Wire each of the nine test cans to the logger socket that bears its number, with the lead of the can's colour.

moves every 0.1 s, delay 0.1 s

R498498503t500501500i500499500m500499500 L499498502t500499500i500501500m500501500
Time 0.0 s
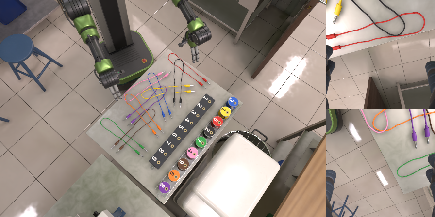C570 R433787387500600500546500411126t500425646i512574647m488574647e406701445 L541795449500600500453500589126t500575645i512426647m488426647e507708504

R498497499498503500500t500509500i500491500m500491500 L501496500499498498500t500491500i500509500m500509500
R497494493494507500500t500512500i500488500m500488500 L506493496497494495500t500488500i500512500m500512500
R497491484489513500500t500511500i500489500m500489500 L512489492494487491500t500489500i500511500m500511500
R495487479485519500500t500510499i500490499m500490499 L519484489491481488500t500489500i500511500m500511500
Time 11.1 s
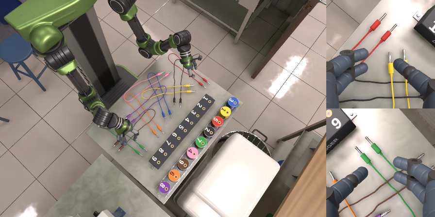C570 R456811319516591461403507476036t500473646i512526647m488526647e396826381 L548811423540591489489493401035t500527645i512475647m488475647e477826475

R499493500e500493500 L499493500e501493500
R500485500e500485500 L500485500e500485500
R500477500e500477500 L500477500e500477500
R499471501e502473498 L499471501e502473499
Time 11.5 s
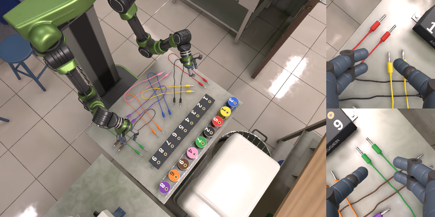C570 R456808319516591462403507476036t500473646i512526647m488526647e396824381 L548808423540591489489493401035t500527645i512475647m488475647e477824475

R499467501e503472496 L499467501e504472497
R499468501e503472496 L499468501e504472498
R500471500e502473498 L500471500e502473499
R499473501e501473499 L499473501e501473500
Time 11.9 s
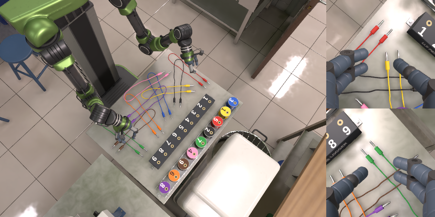C570 R456798319516591462403507476036t500473646i512526647m488526647e396815380 L548798423540591489489493401035t500527645i512475647m488475647e478815474

R499473501e500474500 L499473501e500474500
R499473501e500474500 L499473501e500474500
R499474501e500474500 L499474501e500474500
R499475500e500474500 L499475500e500474500
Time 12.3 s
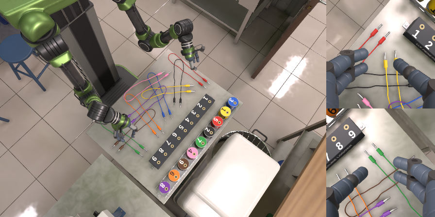C570 R456789319516591462403507476036t500473646i512526647m488526647e397806380 L548788423540591489489493401035t500527645i512475647m488475647e478806474

R499474500e500474500 L499475500e500474500
R499474500e500474500 L499474501e500474500
R499473501e500474500 L500473501e500474500
R499475501e499474501 L500475501e499474501
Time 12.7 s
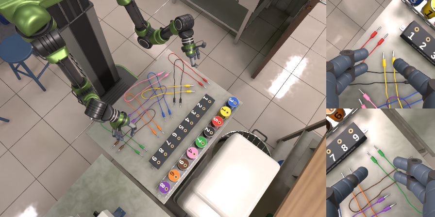C570 R456780318516591462403507476036t500473646i512526647m488526647e396797380 L548780423540591489489493401035t500527645i512475647m488475647e478797474

R499480501e497476504 L499480501e496476502
R500487501e498483504 L499487501e496483502
hold
hold
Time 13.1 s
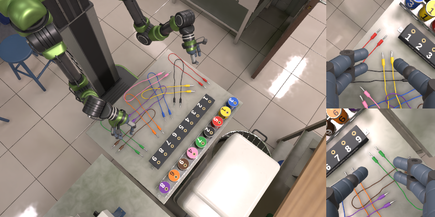C570 R456774319516591461403507475036t500473646i512526647m488526647e396789381 L548774423540591489489493401035t500527645i512475647m488475647e477789475

hold
R499500501 L499500500
R499502504499497499500 L497502497501502500500
R498505509498494499500 L493506492501505501500
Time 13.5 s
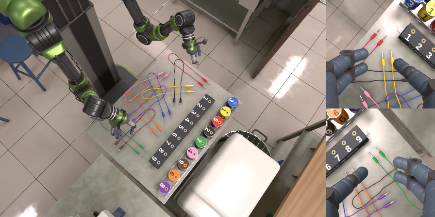C570 R456774319516591461403507475036t500473646i512526647m488526647e396789381 L548774423540591489489493401035t500527645i512475647m488475647e477789475

R498511518495488498500 L487513483503510503500
R499517526493482497500 L482520473504516504500
R499526536490474495500 L476529462506522506500
R499532543488468494500 L471536455507526507500
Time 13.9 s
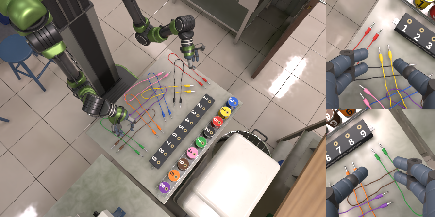C570 R456777323523589460407507464036t500473646i512526647m488526647e391791387 L544778418537592488479495402035t500527645i512475647m488475647e476789474

R498537548487464493500 L468541450508529508500
R498539550486463493500 L467543449509530508500
R499540549486462493500 L467545449509531508500
R499542548486461493500 L468546449508531508500
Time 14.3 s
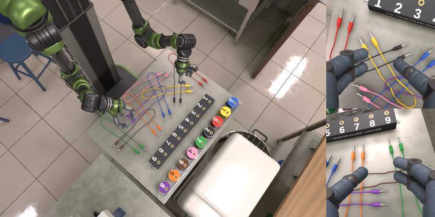C570 R457791341547579461433504426036t500473646i512526647m488526647e378795405 L533793400523597488446502416035t500527645i512475647m488475647e475788469

R499543546486461493500 L468548450508531508500
R499544546486461493500 L469549450508531508500
R500544544486462493500 L469550452508530508500
R500543543487463494500 L471550455508529508500
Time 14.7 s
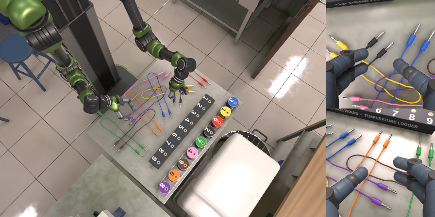C570 R457805357568569475472493404036t500473646i512526647m488526647e368793419 L522810382510599492419504442035t500527645i512474647m488475647e477785460

R500538537488467494500 L475548462507525507500
R500532531490472495500 L480543471505520505500
R500523523493480496500 L486533482503513503500
R499515516495486498500 L492523490501507502500
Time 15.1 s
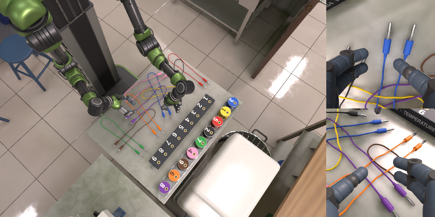C570 R458818369578562494508480402036t500473646i512526647m488526647e364792423 L513826370501600499406501467035t500527645i512474647m488475647e479778448

R499508509 L496512496500503501500
L498505499
R500500502
L500500501500500500500
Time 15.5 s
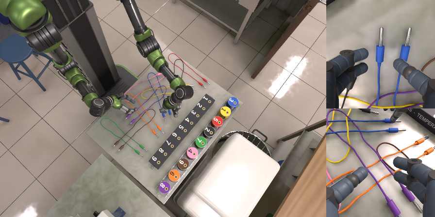C570 R458821372579561499516477404036t500473646i512526647m488526647e363792424 L512831368500600500404500471035t500527645i512474647m488475647e480776445

hold
L500499501
hold
hold
R501499501 L500499500
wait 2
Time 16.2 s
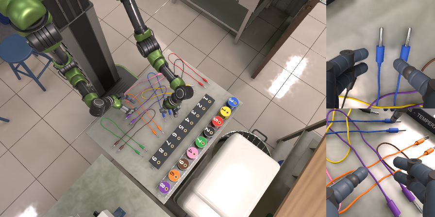C570 R458821372579561499516477404036t500473646i512526647m488526647e364792423 L512831368500600500404500471035t500527645i512474647m488475647e480776445

hold
R503501502
R507503504500499500500
R515506508500498501500
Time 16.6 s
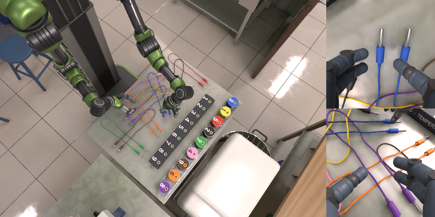C570 R459821372579561499516477404036t500473646i512526647m488526647e364792423 L512831368500600500404500471035t500527645i512474647m488475647e480776444

R523509512501497502500
R533512517501496502500
R538515519502496502500
R535519518502496502500
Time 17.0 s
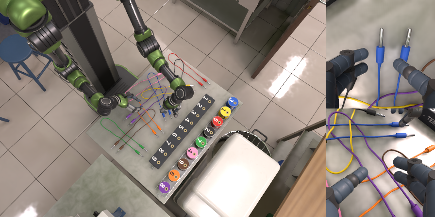C570 R467825376578562502520478404036t500473646i512526647m488526647e365793419 L512831368500600500404500471035t500527645i512474647m488475647e480776444

R528520514501497502500
R517518509
R508515505
R502512503
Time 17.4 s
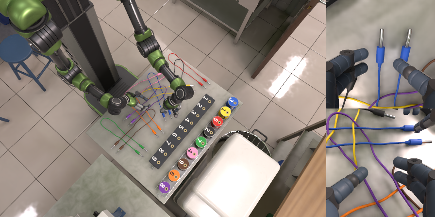C570 R476831380577564505523480405036t500473646i512526647m488526647e369794413 L512831368500600500404500471035t500527645i512474647m488475647e480776444

R500510501
R500509501
R500508500
R500507500
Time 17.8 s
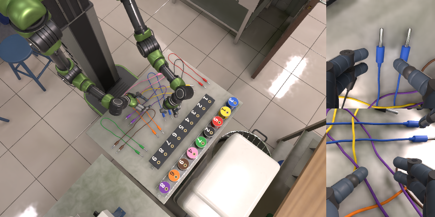C570 R477835381577564506524480405036t500473646i512526647m488526647e369794413 L512831368500600500404500471035t500527645i512474647m488475647e480776444

R499505501
R499504501
hold
Rt500499500
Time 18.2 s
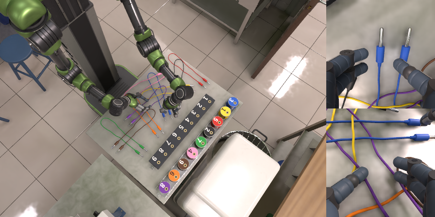C570 R477836381577564506524480405035t500474645i512526647m488526647e369794413 L512831368500600500404500471035t500527645i512474647m488475647e480776444

hold
hold
L500507500500499500500t500495500i500505500m500505500
Rt500498500 L501514500500497500500
